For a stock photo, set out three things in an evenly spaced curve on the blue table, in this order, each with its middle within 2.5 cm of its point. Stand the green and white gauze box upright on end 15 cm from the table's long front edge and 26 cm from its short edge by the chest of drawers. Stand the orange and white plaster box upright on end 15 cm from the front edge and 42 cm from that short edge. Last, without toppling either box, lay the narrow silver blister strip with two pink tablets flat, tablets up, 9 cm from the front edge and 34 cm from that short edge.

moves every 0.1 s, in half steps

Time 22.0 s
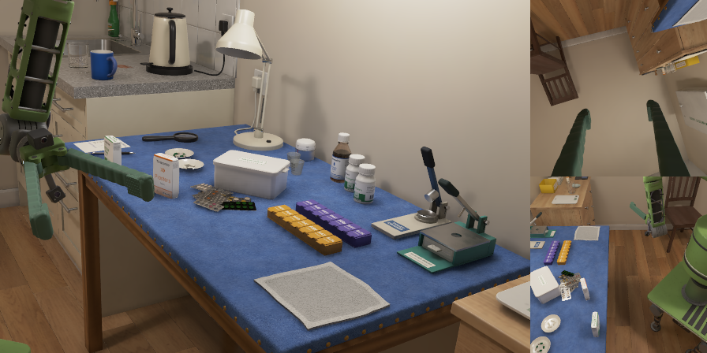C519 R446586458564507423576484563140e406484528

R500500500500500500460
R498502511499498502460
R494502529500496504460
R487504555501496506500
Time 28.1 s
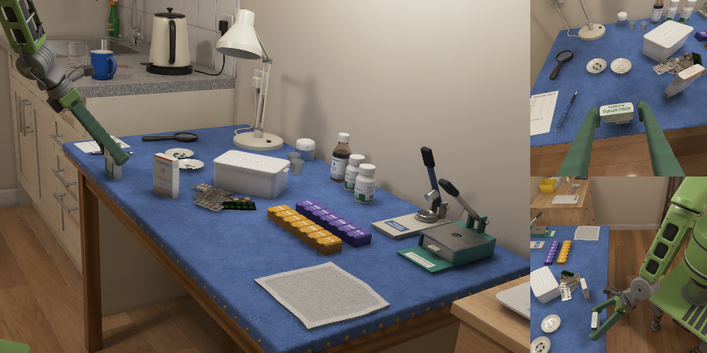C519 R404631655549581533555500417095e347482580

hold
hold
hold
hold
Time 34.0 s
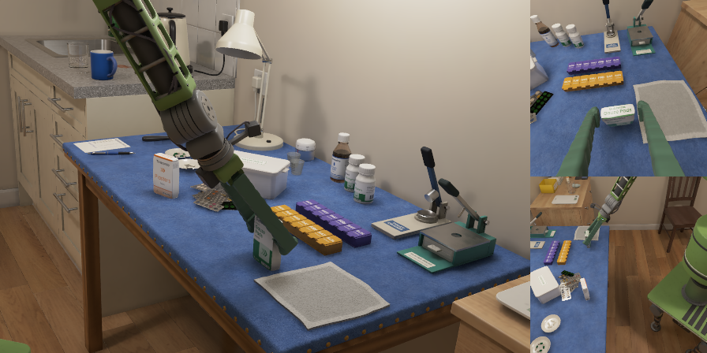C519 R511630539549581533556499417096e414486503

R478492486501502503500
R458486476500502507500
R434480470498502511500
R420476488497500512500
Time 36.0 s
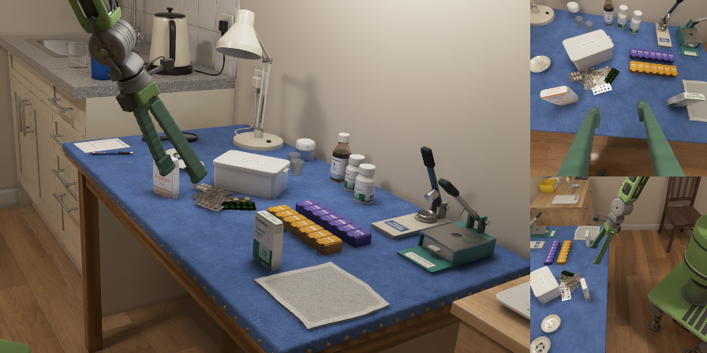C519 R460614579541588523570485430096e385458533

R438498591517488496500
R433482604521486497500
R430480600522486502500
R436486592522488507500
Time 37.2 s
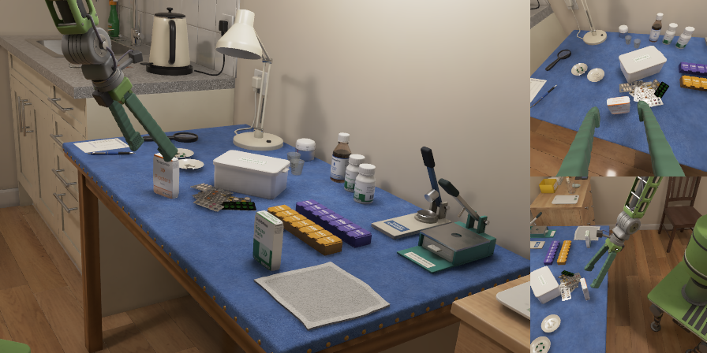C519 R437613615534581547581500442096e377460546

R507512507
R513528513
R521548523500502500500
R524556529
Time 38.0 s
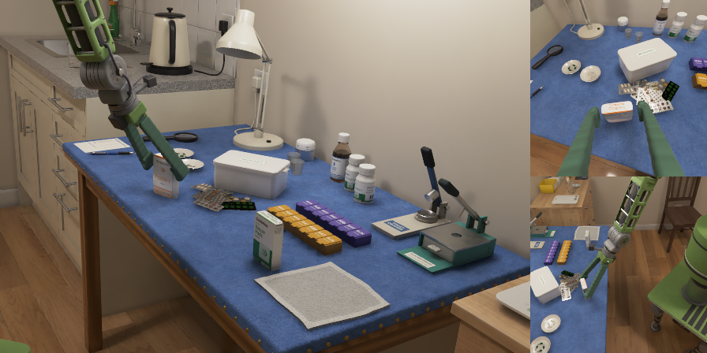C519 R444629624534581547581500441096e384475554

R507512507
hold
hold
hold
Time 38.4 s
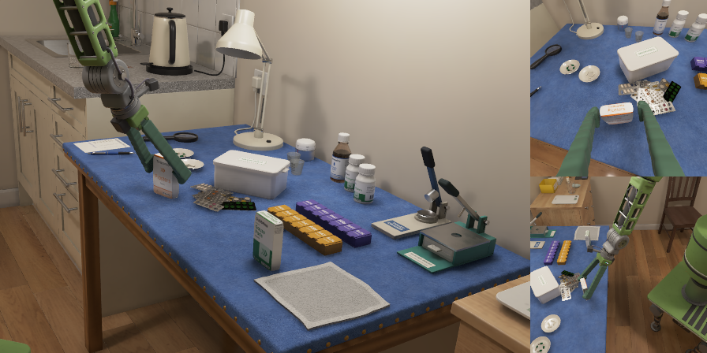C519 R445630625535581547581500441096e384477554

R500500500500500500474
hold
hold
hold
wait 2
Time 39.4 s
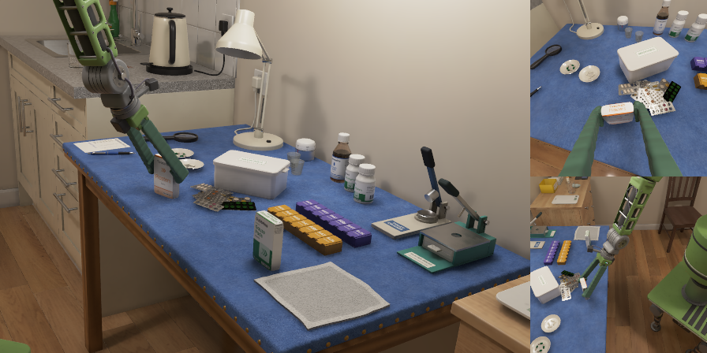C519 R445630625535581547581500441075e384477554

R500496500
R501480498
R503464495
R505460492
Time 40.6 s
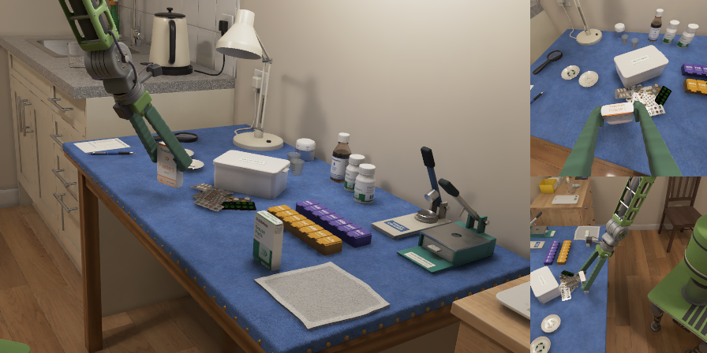C519 R447621622535581547580500441075e383470550

R545494448502510501500
R558492430500516500500
R567492419498520499500
R572492415498522499500
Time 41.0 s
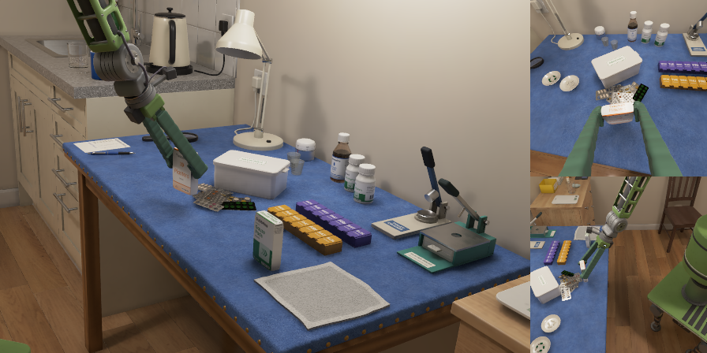C519 R459620608539581543574500433075e388469543

R572494415500522500500
R572496415498522499500
R572498415498522499500
R572500415498520499500
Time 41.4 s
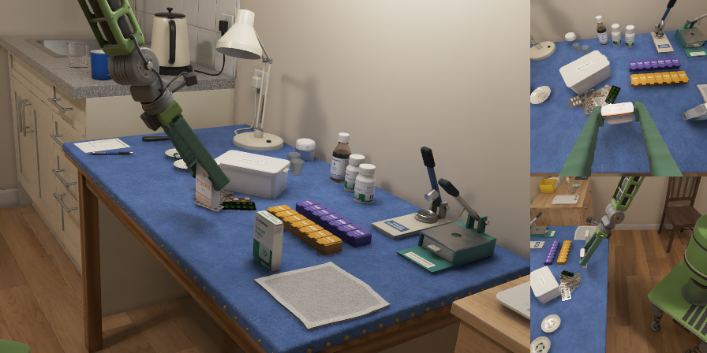C519 R474619589546581536562500422075e394469534

R571510417498514499500
R567520424498508499500
R547538447
R528546470501502498500
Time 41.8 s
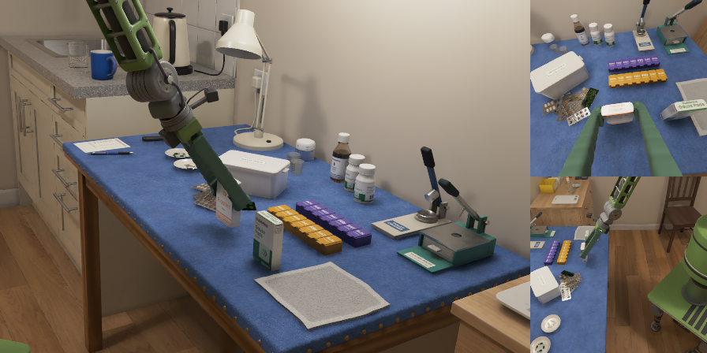C519 R488625573548582533557500418075e402474526

R513540487
R503526495
R500512500
hold
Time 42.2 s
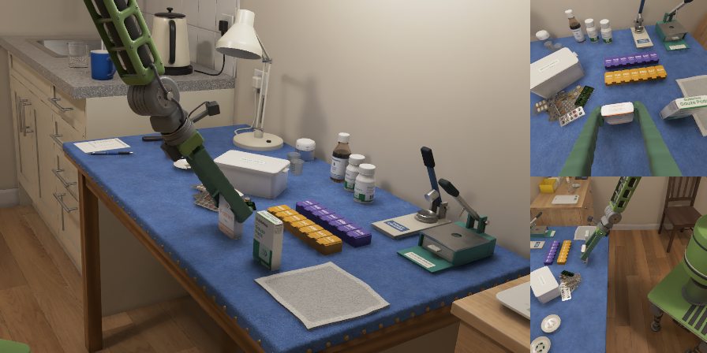C519 R489630572549581533556500417075e405480526

hold
hold
R500500500500500500521
hold
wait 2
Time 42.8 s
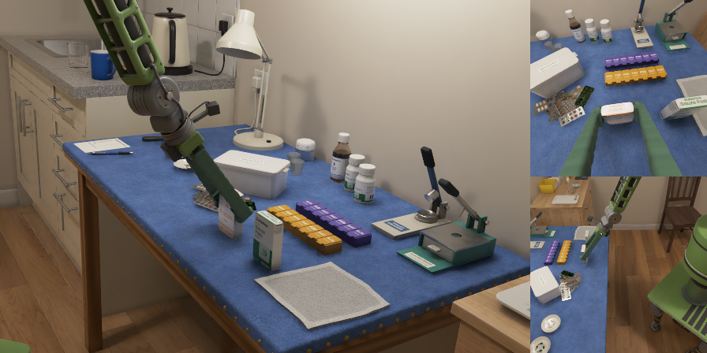C519 R489630572549581533556500417078e405479526

hold
hold
hold
hold
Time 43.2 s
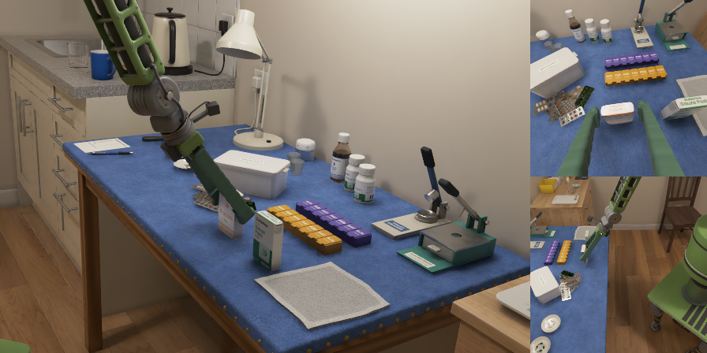C519 R489630572549581533556500417096e405479526

R498492499
R497476498
R495452497
R493428496499498502500
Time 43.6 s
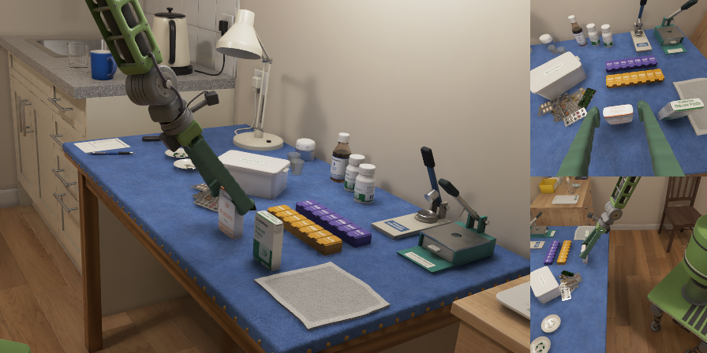C519 R489625571549581533556500417096e402475525

R487418506500492500500
R474420519500484500500
R459440538502476501500
R444474559503472499500
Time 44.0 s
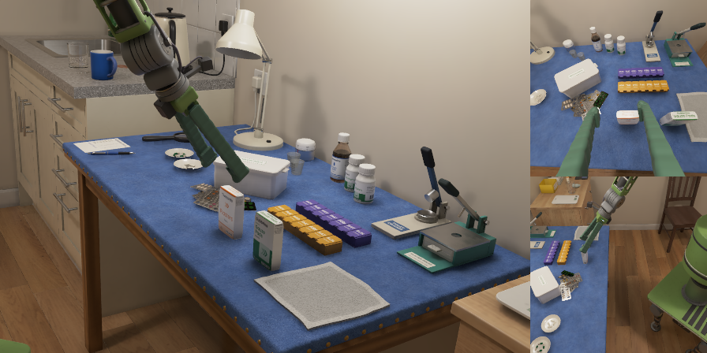C519 R482607577544581540567500426096e395462522

R437506574503470499500
R437524581503470499500
R450538577503470499500
R469560568503470499500
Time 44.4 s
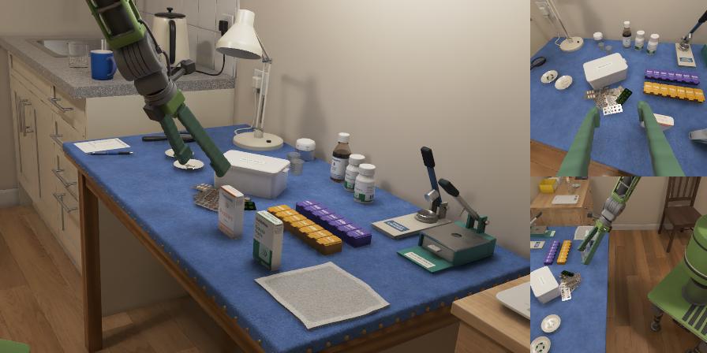C519 R471612592536580548580500440096e394465528

R489576555503474499500
R505582541503478499500
R510568530503484499500
R510550518
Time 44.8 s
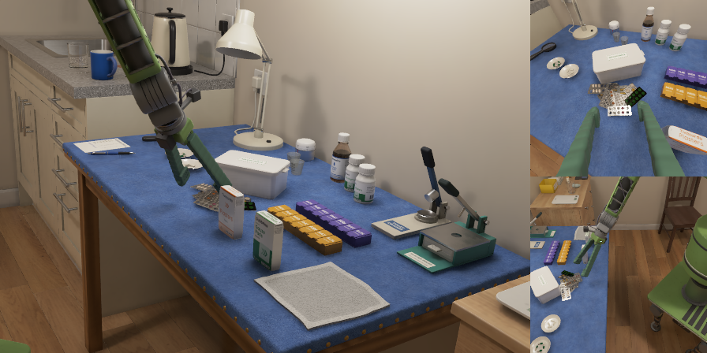C519 R470630602527579555589500455096e402481533

R508530510
R504512505
R502502501
hold
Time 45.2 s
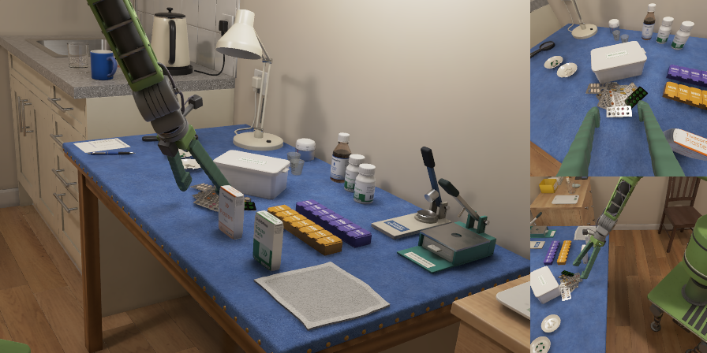C519 R471632603528579555589500455096e403485534

hold
R504512505
R506524513
R507532519
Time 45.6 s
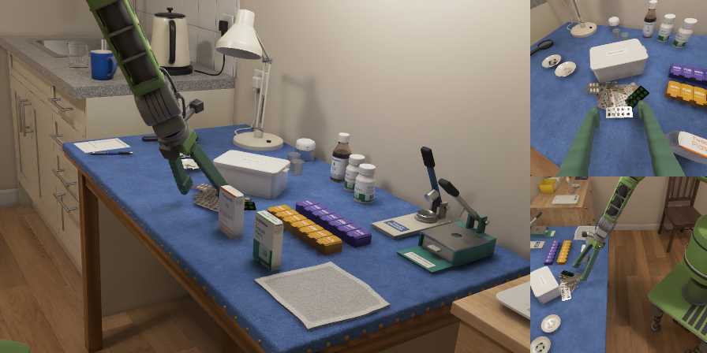C519 R472636605527579555589500455096e404488535

R509532520
R509526515
R507518511
R506510509
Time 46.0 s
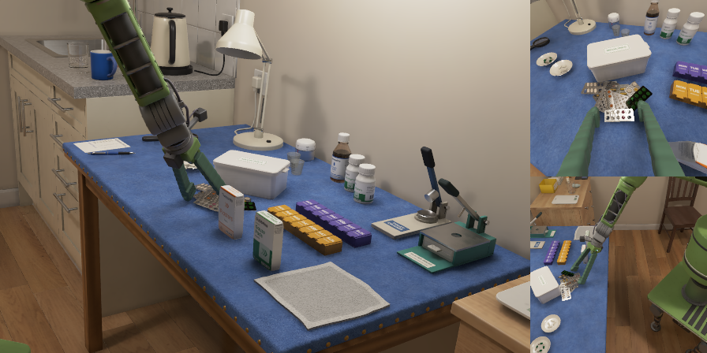C519 R473641608527579555589500455096e405494537

R505510508
hold
R501502503
hold
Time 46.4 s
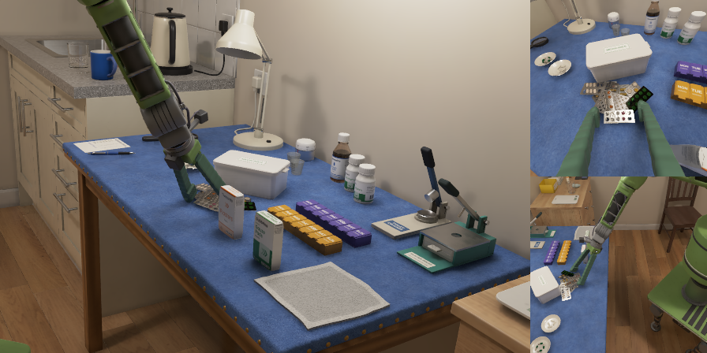C519 R474642609528579555589500455096e405495538

hold
R500500500500500500473
hold
hold
hold
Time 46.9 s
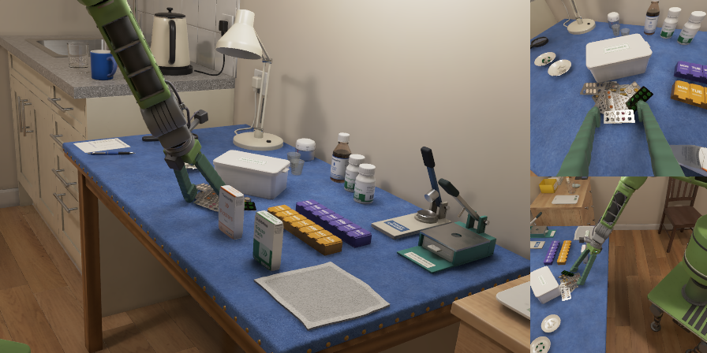C519 R474642609528579555589500454094e405495538

hold
hold
hold
hold
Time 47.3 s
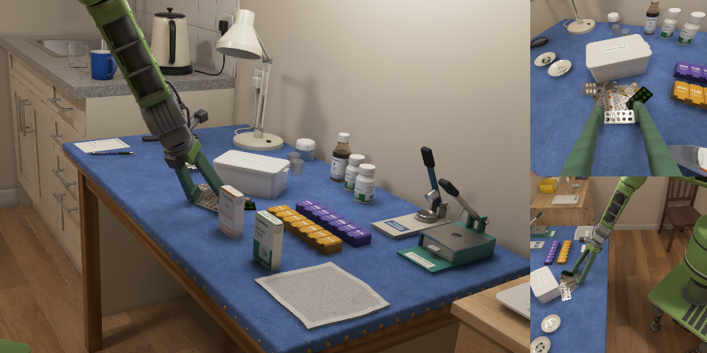C519 R474642609528579555589500455075e405495538

hold
R497496498
R495486492
R493474484
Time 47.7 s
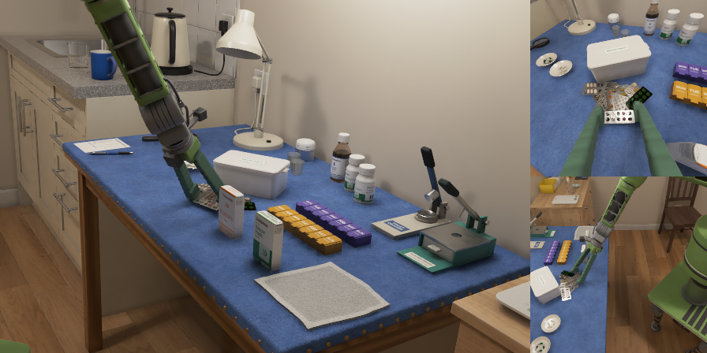C519 R473640608528579555589500454075e405494538

R489470479
R489474479
R490482482
R495490490
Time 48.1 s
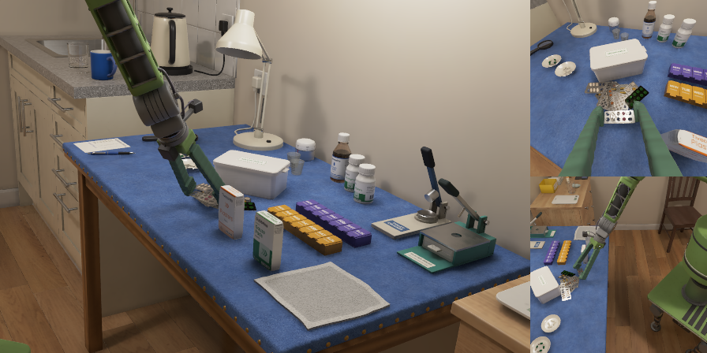C519 R471635604528579555589500454075e404487535

hold
R500500500
hold
R499500497
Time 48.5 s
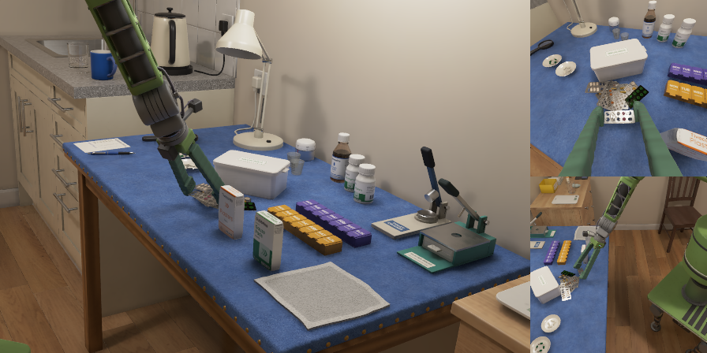C519 R471634604528579555589500455075e404487535

R490500486500502500500
R478500475500506500500
R462498455497512501500
R453500440495518504500
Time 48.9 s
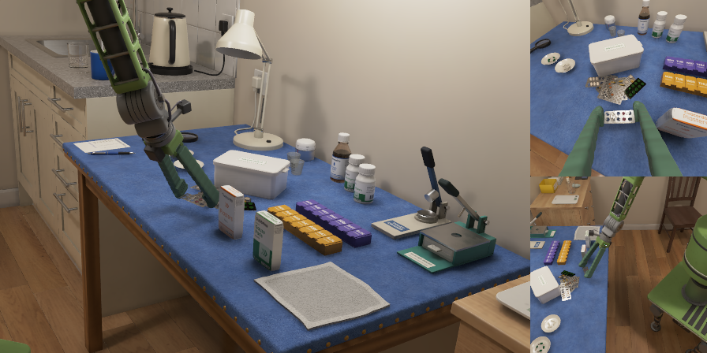C519 R465634596531579552586500449075e403483534

R462500422494524506500
R481502410493528507500
R511502408493528507500
R537502410492528505500
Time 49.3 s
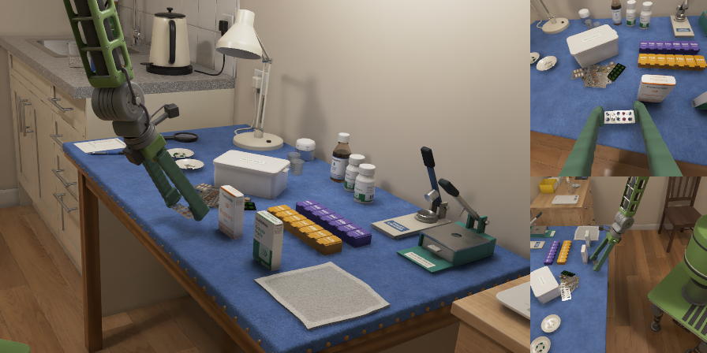C519 R464634577537583542574501432075e401476529

R552502412492528505500
R557500416492526505500
R559500417495518504500
R560502419497510501500
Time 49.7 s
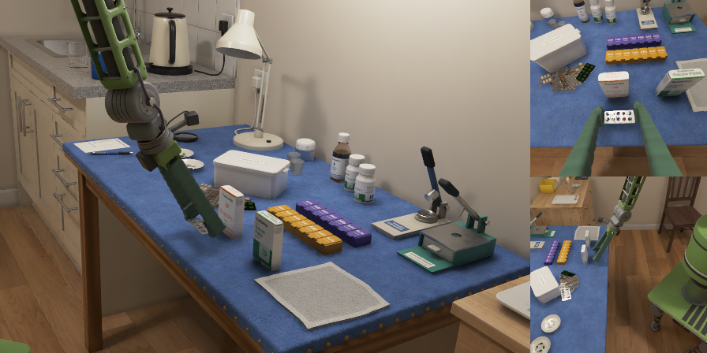C519 R476635558540586533562501422075e405476520

R557510427
R554518440
R544524464
R530528486
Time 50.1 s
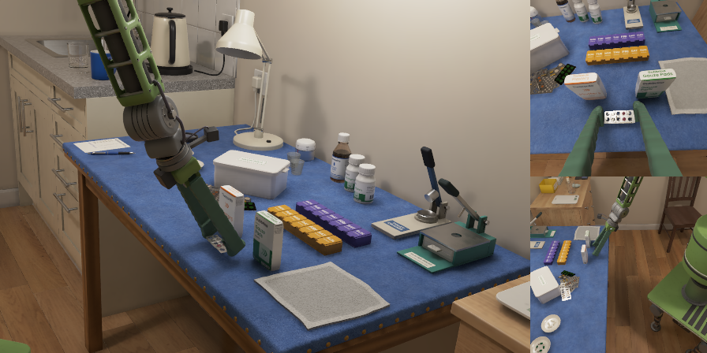C519 R487639548541586532562501421075e410481511

R517522499
R510514504
R503506502
hold
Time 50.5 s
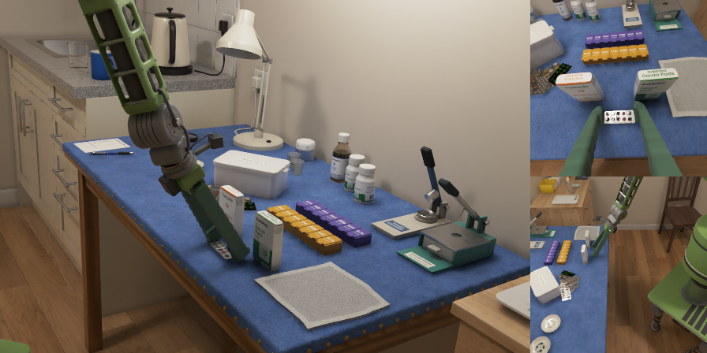C519 R488642548541585532561500421075e412485511

hold
R499500502500500500521
hold
hold
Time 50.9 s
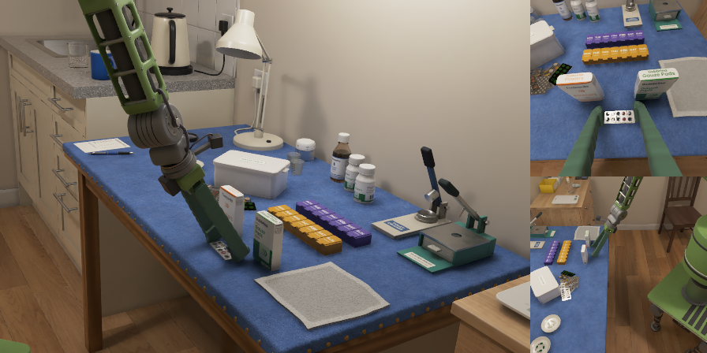C519 R488642548541585532561500421078e412485512

hold
hold
hold
hold
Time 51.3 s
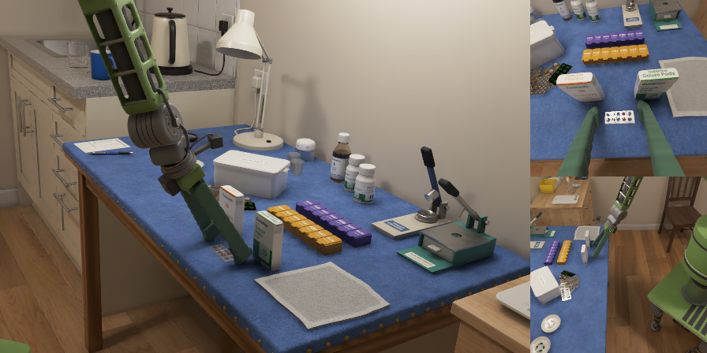C519 R488642548541585532561500421096e412485512

R498492496
R491480492
R480462487
R469448481
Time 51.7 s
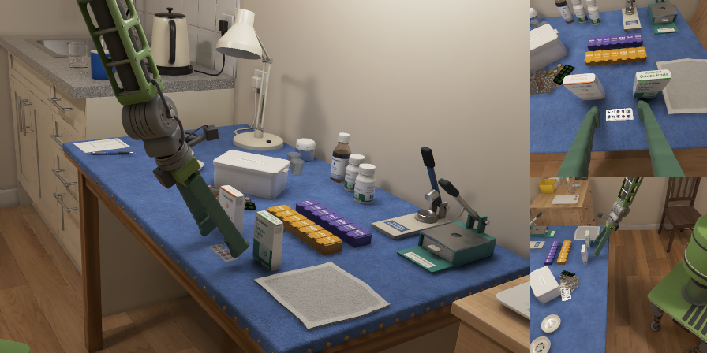C519 R485636546541585532561500421096e410480510

R456434472
R447426467
R446428466
R447436467
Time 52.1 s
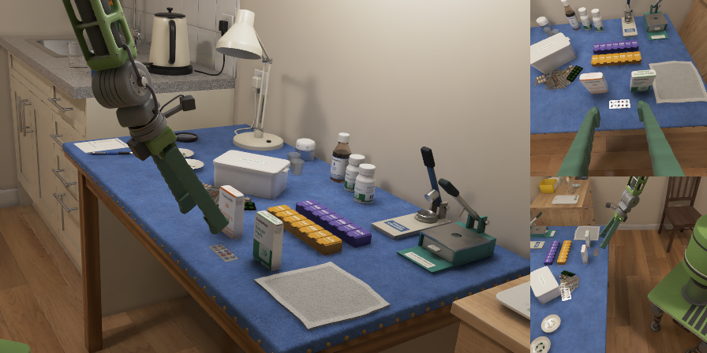C519 R475620539542585532561500421096e402464505

R459454475
R473470483
R488488493
R496498500
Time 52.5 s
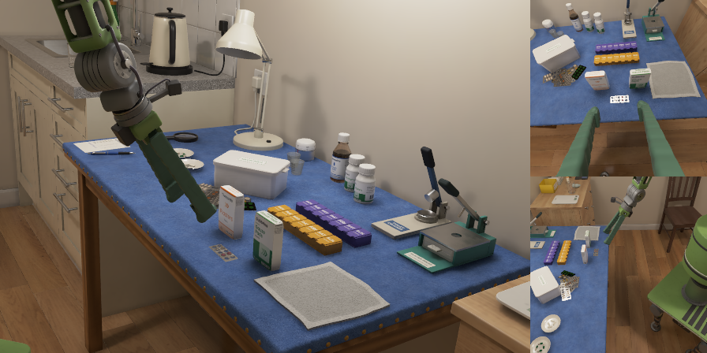C519 R470614535541585532561500421096e396456502

hold
R500500500
hold
hold
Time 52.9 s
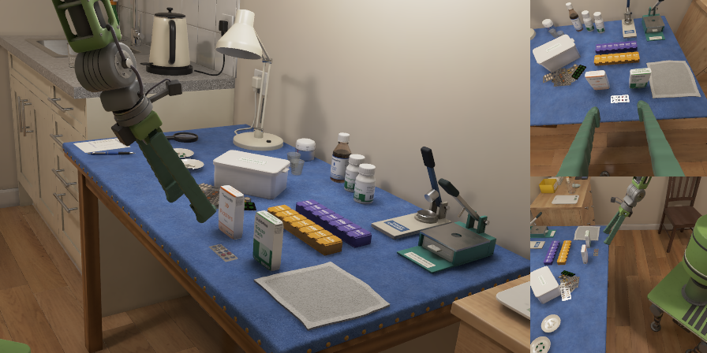C519 R470614535541585532561500421096e396456502

hold
hold
hold
hold
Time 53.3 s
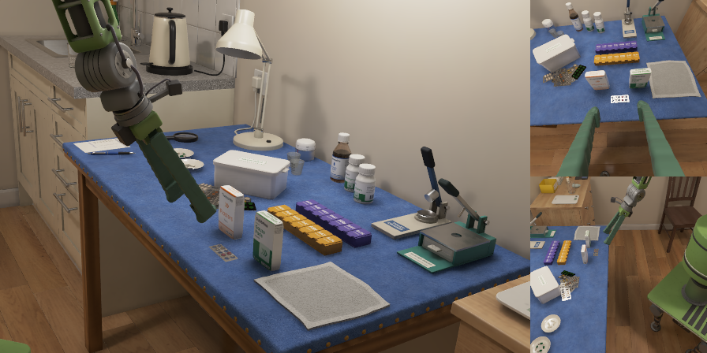C519 R470615535541585532561500421096e396456502

hold
hold
hold
hold
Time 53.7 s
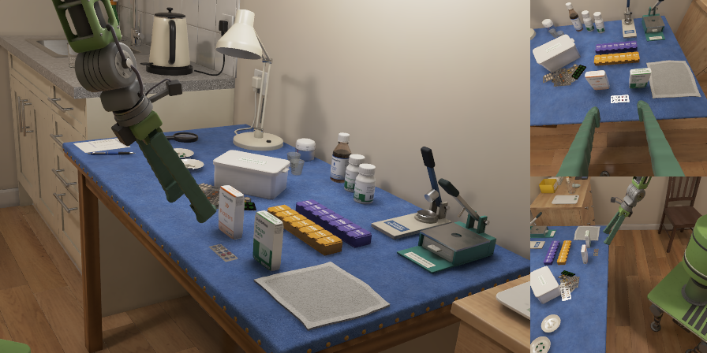C519 R470615535541585532561500421096e396456502

done
